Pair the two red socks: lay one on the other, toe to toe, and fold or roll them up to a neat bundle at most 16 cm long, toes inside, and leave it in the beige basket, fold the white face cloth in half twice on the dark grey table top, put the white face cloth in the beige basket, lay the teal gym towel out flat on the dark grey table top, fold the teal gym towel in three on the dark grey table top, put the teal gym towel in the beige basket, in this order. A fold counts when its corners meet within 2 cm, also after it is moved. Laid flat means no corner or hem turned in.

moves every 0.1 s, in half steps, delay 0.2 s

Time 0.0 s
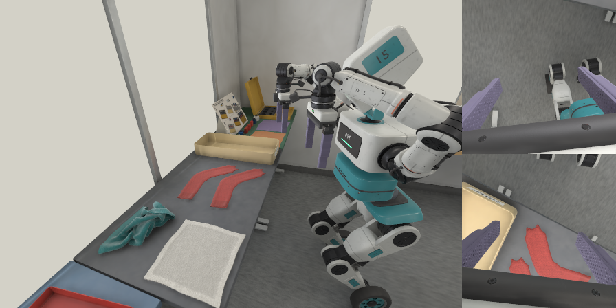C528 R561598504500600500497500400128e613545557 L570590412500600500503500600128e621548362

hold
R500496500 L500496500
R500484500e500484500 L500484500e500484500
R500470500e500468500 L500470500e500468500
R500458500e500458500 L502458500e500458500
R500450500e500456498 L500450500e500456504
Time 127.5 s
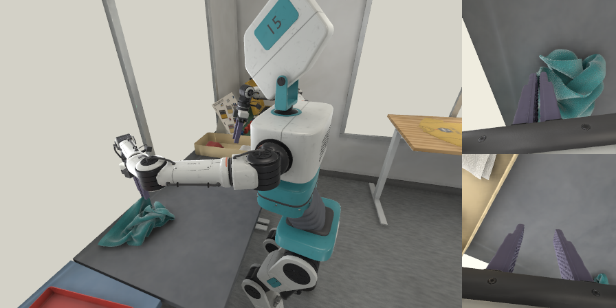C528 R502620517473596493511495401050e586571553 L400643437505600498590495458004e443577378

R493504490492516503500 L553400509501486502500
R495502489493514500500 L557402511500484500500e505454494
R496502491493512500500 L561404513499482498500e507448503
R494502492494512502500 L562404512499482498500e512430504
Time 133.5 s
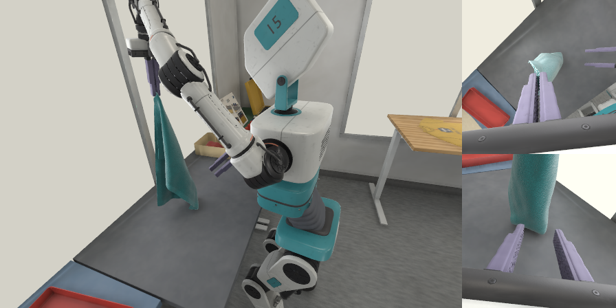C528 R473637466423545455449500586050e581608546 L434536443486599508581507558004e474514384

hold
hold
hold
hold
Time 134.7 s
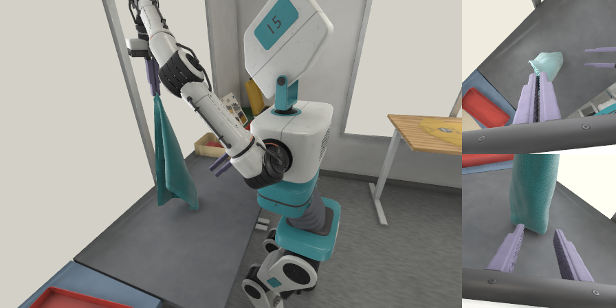C528 R473637466423545455449500586050e581608546 L434536443486599508581507558004e474514384

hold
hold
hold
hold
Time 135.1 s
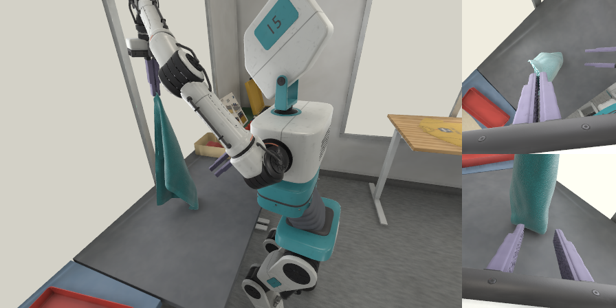C528 R473637466423545455449500586050e581608546 L434536443486599508581507558004e474514384

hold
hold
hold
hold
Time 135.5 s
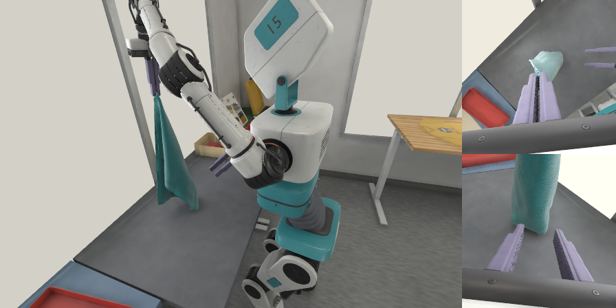C528 R473637466423545455449500586050e581608546 L434536443486599508581507558004e474514384

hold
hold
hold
R498502501500498500500 L500490500499514506500
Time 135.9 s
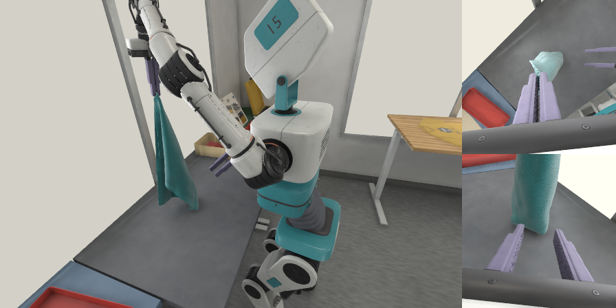C528 R473637466423545455449500586050e581608546 L434536443486599508581507558004e474514384

R495502503 L500482500499530508500
R496502505500496500500 L500478500498538511500
R496502505500494500500 L500478500498544511500
R495502506 L500478500497548510500
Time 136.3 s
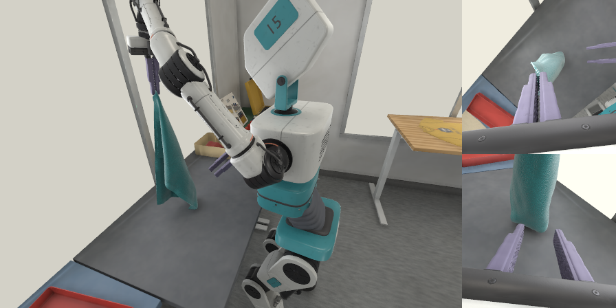C528 R473637466424545454449500586050e581608546 L434535443484598509587510549004e474513384

R495502506500496500500e494480509 L500480500495548511500
R496502505500494500500e492478510 L500486500494546509500e507494500
R495502506500494500500 L500488500493546507500e510494503
R495504506 L501490502490548507500e509494506
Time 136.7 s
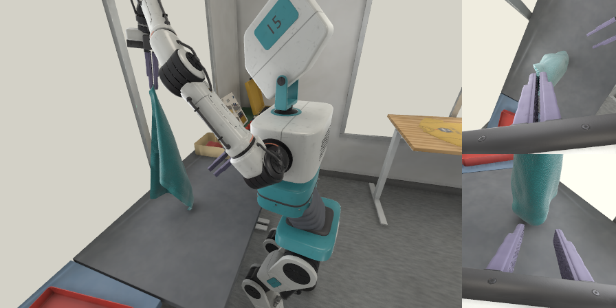C528 R472637467425545451445500584050e580604547 L434530443480597514597518516004e474513383

R495502506500496500500 L500492500489548508500e507494507
R496502505500494500500 L500494500490548507500e508496504
R495502506500494500500 L500496500490548507500
R495502506500494500500 L500496500490550507500e505498504
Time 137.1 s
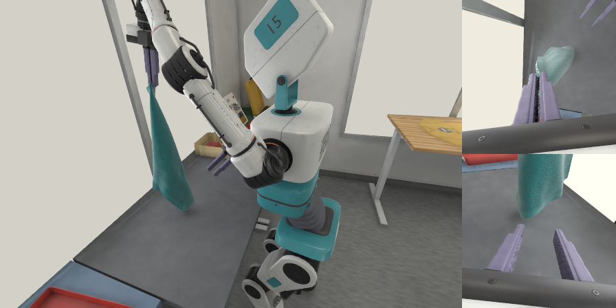C528 R470638468427545449442500582050e579601549 L434528443479597514595523481004e476512384

R495502506 L500498500490550507500
R496502505500496500500 L500498500490548507500e507498503
R496502505500494500500 L500498500490548507500
R495502506500494500500 L500498500489548508500e505498504
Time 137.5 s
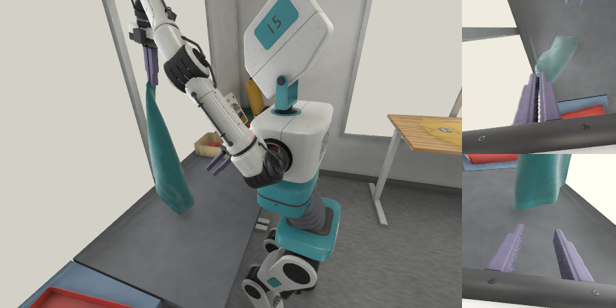C528 R469638470429545446439500579050e577597550 L434527443480597515580525446004e477511385

R495502506500496500500 L500500500489548508500
R496502505500496500500 L502500499490548507500
R495502506500494500500 L502500499491548509500
R495502506502494499500 L500500500491548509500e502498496
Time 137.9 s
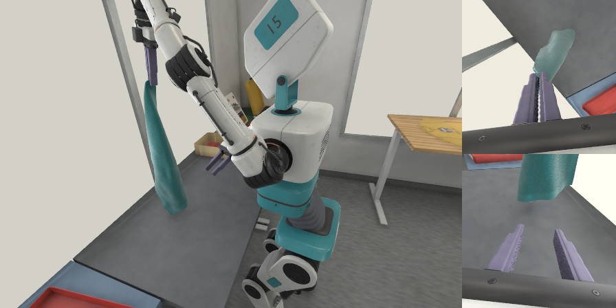C528 R468639471431545443436500577050e576594551 L434527443480597514554523419004e478511386

R495502506502496499500 L500498500490548507500
R495504506500496500500 L501498502490546507500
R495502506500494500500 L500500500490546507500e502498499
R495502506500494500500 L499500498490548507500
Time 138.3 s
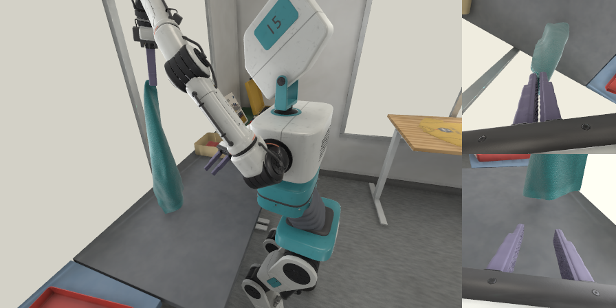C528 R467639472434546441433500575050e574592551 L434527443480597515521519404004e478511385

R496502505500496500500 L500498500490546507500
R496504505500496500500 L500500500491546509500e500498497
R496502505500496500500 L501502502491546509500
R495502506500496500500 L500512500489544505500
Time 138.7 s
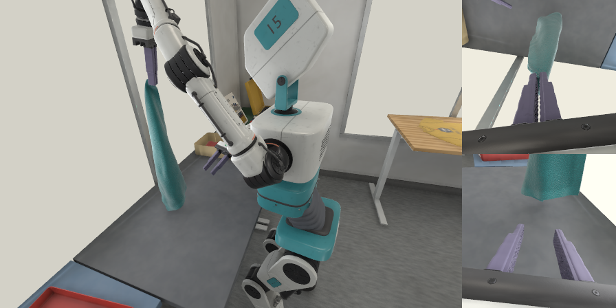C528 R466640474436546438431500572050e574594551 L434527443480597515486512402004e477511385

R495502506500496500500 L500528500487542502500
R495502503500496500500 L500542500485530496500
L499546498487518492500
L500530500491510494500e492506503
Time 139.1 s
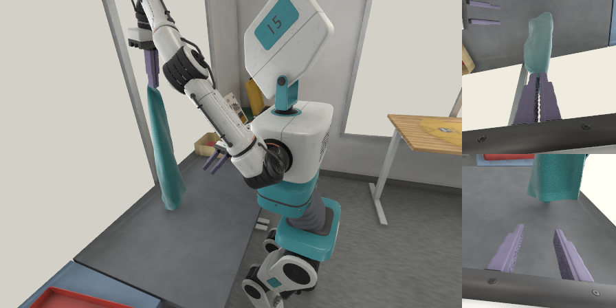C528 R465640475438546436428500570050e573596550 L434530443481597513454503411004e476512384

hold
L503500500500500500500
hold
hold
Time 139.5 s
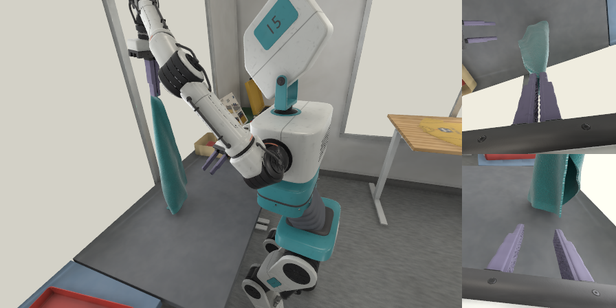C528 R465640475439546436427500569050e573596550 L434536443485599508446499416004e474514384

hold
hold
hold
hold
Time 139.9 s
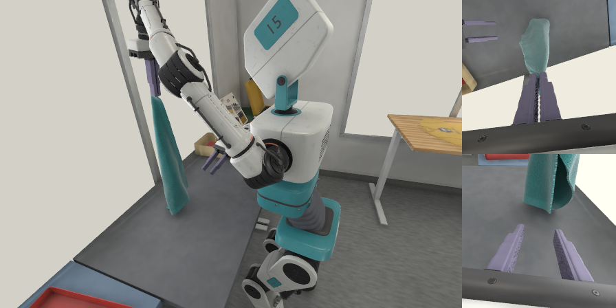C528 R465641475439546436427500569050e573596550 L434537443486599508447499415004e474514384

hold
hold
hold
hold
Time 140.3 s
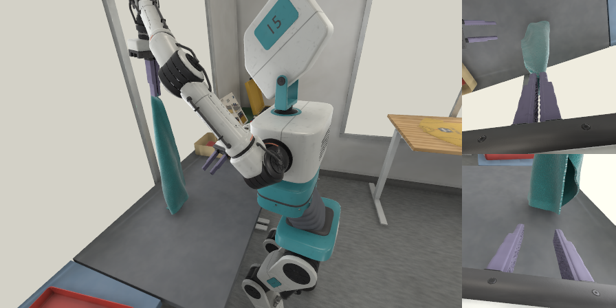C528 R465640475439546436428500569050e573596550 L434537443486599508447499415004e474514384

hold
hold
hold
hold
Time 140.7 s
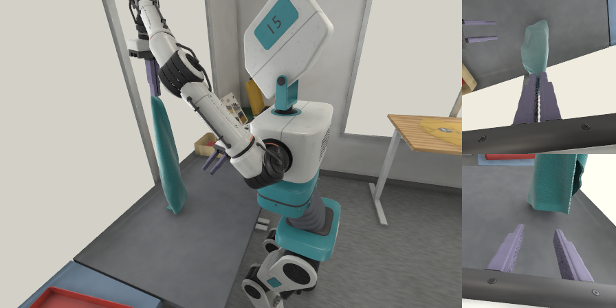C528 R465640475439546436428500569050e573596550 L434537443486599508447499415004e474514384

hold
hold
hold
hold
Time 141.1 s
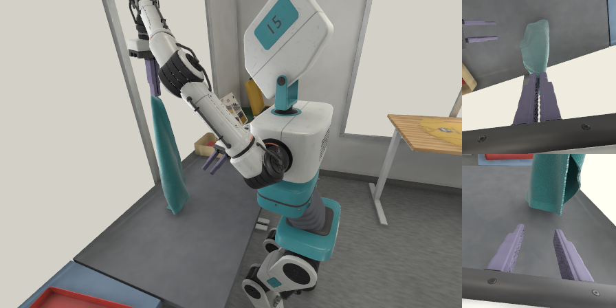C528 R465640475439546436428500569050e573596550 L434537443486599508447499415004e474514384

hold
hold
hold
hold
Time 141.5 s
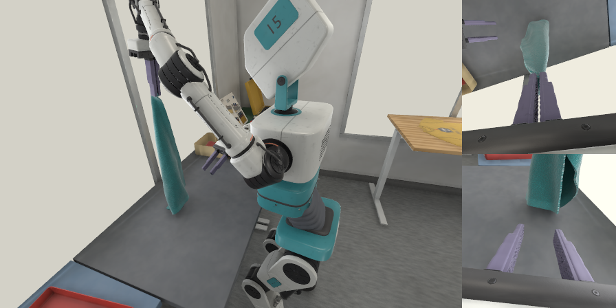C528 R465640475439546436428500569050e573596550 L434537443486599508447499415004e474514384

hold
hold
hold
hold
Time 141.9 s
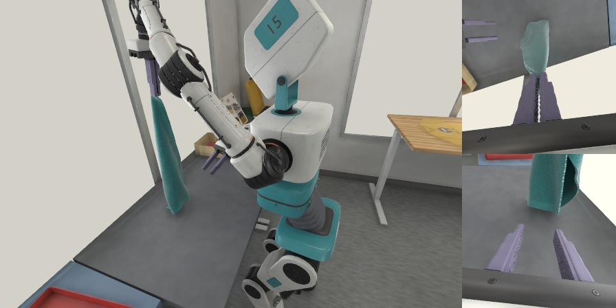C528 R465640475439546436428500569050e573596550 L434537443486599508447499415004e474514384

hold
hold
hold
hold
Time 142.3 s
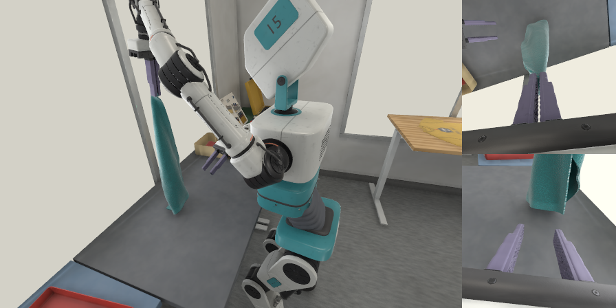C528 R465640475439546436428500569050e573596550 L434537443486599508447499415004e474514384

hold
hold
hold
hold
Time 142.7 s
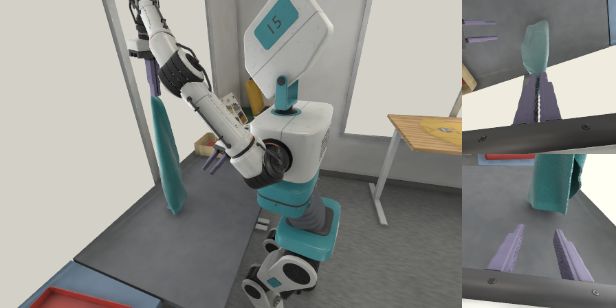C528 R465640475439546436428500569050e573596550 L434537443486599508447499415004e474514384

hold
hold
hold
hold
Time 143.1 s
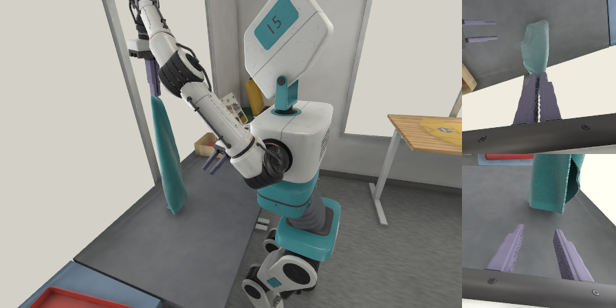C528 R465640475439546436428500569050e573596550 L434537443486599508447499415004e474514384

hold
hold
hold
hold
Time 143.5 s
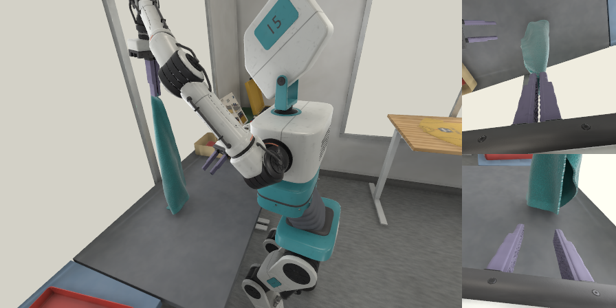C528 R465640475439546436428500569050e573596550 L434537443486599508447499415004e474514384

R473508507500484500500
R444514510500470500497
R433514506500464500500
R435514502500464500500
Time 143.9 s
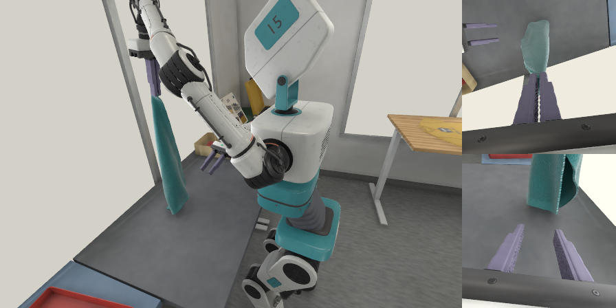C528 R461642476444546431422500563050e571598549 L434536443485599508447499415004e474514384

R440514501500464500500
R446514499503468500497
R452512497503474500500
R463510496502480499500
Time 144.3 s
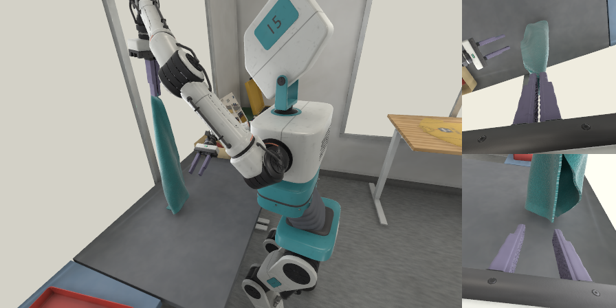C528 R447644476466545417408500538046e548605539 L434537443485599508447499415004e474514384

hold
R495502503
hold
hold
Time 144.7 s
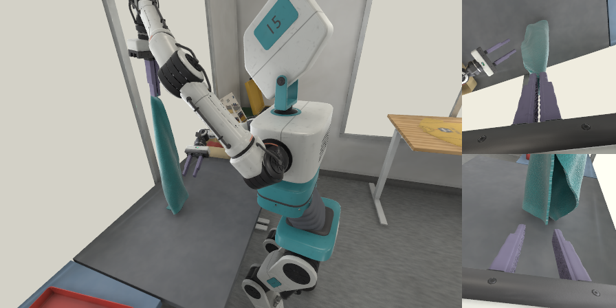C528 R441646475477545414404500527046e531603527 L434537443486599508447499415004e474514384

R500502500500500500500
hold
R500500500
hold
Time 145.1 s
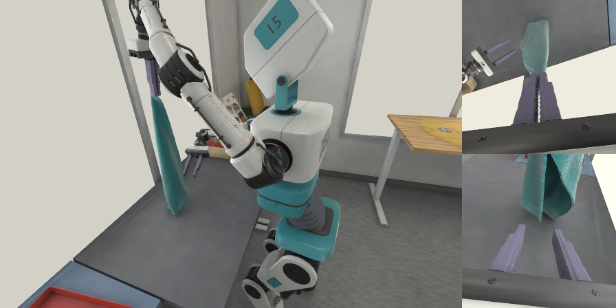C528 R441646475476546414404500527046e531603527 L434537443486599508447499415004e474514384

hold
hold
hold
hold
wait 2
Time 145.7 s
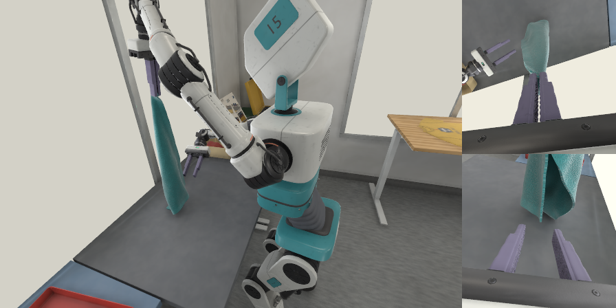C528 R441646475476546414404500527046e531603527 L434537443486599508447499415004e474514384

hold
hold
hold
hold
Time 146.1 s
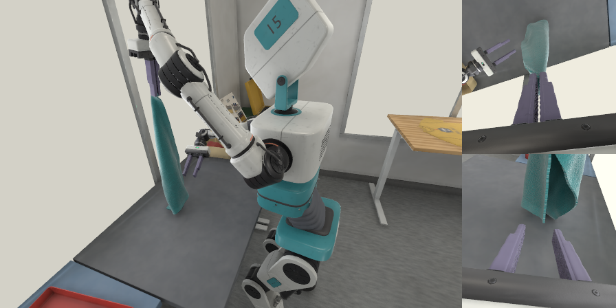C528 R441646475476546414404500527046e531603527 L434537443486599508447499415004e474514384

hold
hold
R490502482
R479504463
R477506453
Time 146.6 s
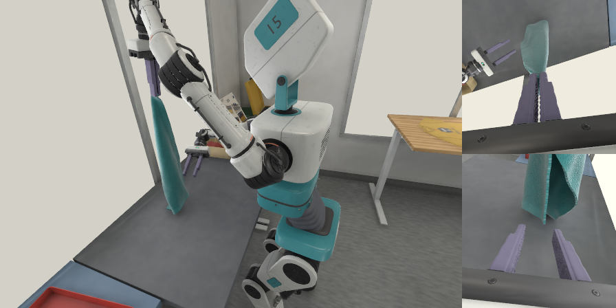C528 R441646475476546414404500527046e531603527 L434537443486599508447499415004e474514384

R479508453
R485508454
R488506459
R493504476
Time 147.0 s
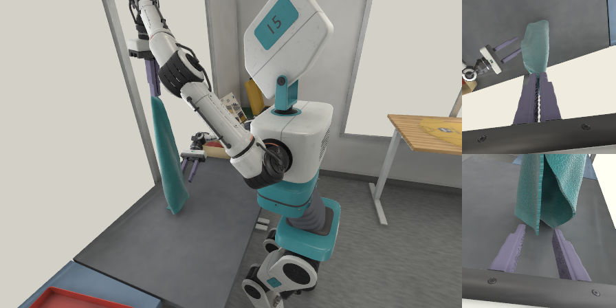C528 R436647465476545414404500527046e527604522 L434537443486599508447499415004e474514384

hold
hold
R500500500500500500477
hold
hold
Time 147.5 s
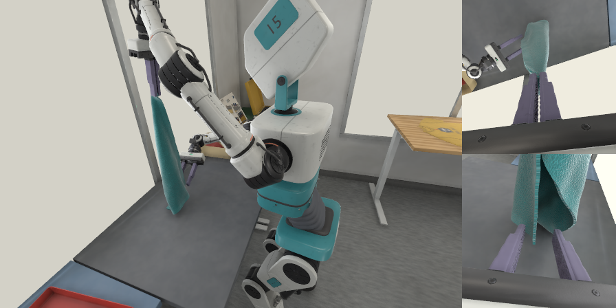C528 R435648461476546414404500527046e525604519 L434537443486599508447499415004e474514384

hold
hold
hold
R500498500500500500477
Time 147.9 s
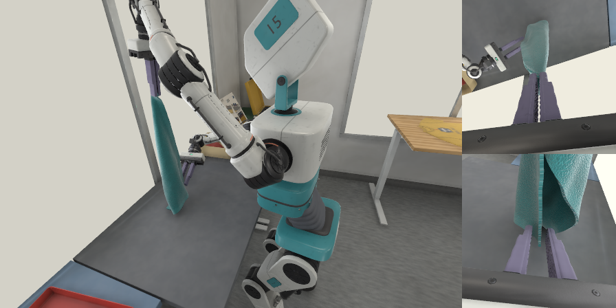C528 R435648461476546414404500527023e525604519 L434537443486599508447499415004e474514384

hold
R499500498
hold
hold
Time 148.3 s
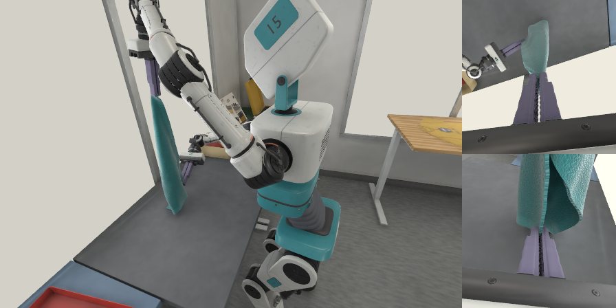C528 R435648461476546414404500527003e525604519 L434537443486599508447499415004e474514384

R501500502
R503496508
R508488526
R511478544
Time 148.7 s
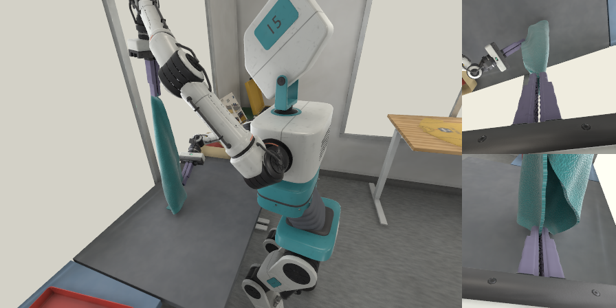C528 R435648461476546414404500527003e525604519 L434537443486599508447499415004e474514384

R515474548
R513478542
R507486524
hold
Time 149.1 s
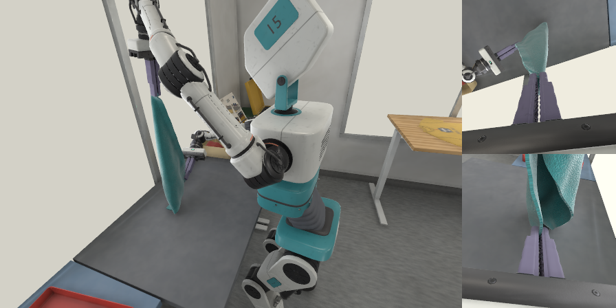C528 R437644468476546414404500527003e528602524 L434537443486599508447499415004e474514384

hold
hold
hold
hold
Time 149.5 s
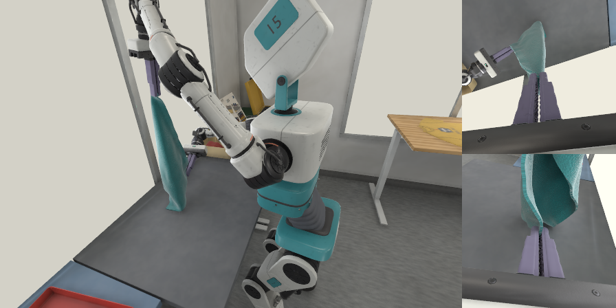C528 R438642472476546414404500527003e528601525 L434537443486599508447499415004e474514384

hold
hold
hold
hold
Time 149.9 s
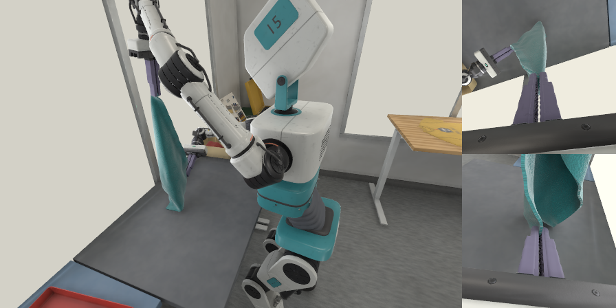C528 R438642472476546414404500527003e528601525 L434537443486599508447499415004e474514384

hold
hold
B499500502
B497500512
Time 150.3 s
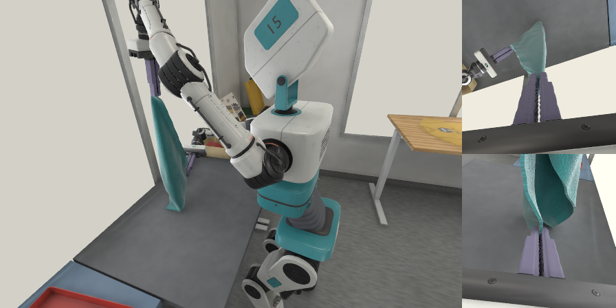C528 R438642472476546414404500527003e528601525 L434537443486599508447499415004e474514384

B494500529
R501500497 L499498496 B491500546
B489499557
R501500497 L500498496 B488499560
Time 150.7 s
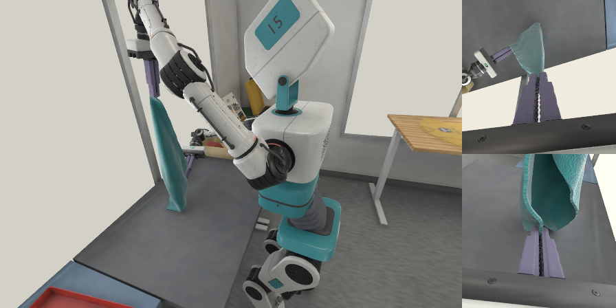C528 R436642463481545413402501521003e522602521 L434537435485599507452499412004e479514376

B489499555
B491500543
L501500502 B495500526
hold
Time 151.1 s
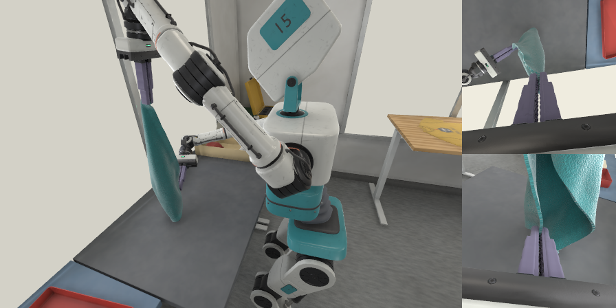C528 R435642441495546411400501506003e512602513 L437536412484599505465499406004e488514363

R500500506 L498500507
R499500504498500501500
L500500500
hold
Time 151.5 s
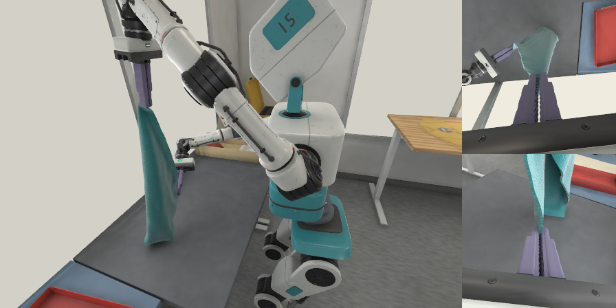C528 R435642435499546411400500502003e509602510 L439536406484599504470499405004e492514360

hold
hold
hold
hold
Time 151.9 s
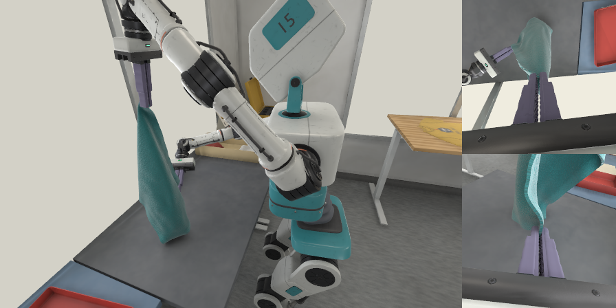C528 R435642435499545411400500502003e509602510 L439536406484599504470499405004e492514360

hold
hold
R503494526508500499500 L491508505506490500500
R506488557518502498500 L482516509514480497500
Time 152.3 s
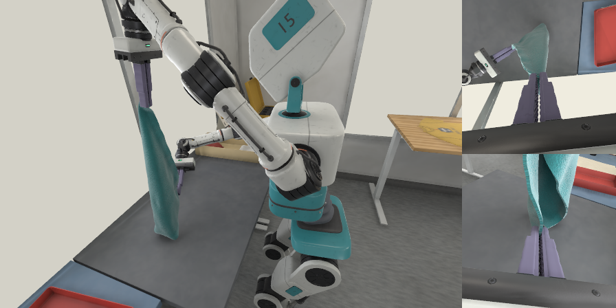C528 R435642435499545411400500502003e509602510 L439536406484599504470499405004e492514360

R508484585528504494500 L477522513520472497500
R510482596531504493500 L472526517522466496500
R512476602533506492500 L469530516525464493500
R512474602533506492500 L468534516526466488500
